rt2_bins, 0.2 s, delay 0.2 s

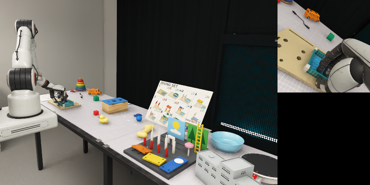R 455 473 42, 18 -1 -98, 98 -2 18, 14, tips 22 48 176, 34 83 178, 9 84 178, -14 61 79, -32 59 72. Base. Camera -280 -1204 587, 67 70 -25, 73 -68 3

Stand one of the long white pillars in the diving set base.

0 130 121 158 127 130 128 223 127 127 128 128 131 128 128 130 128 128 127 132 129 126 134 128 128 128
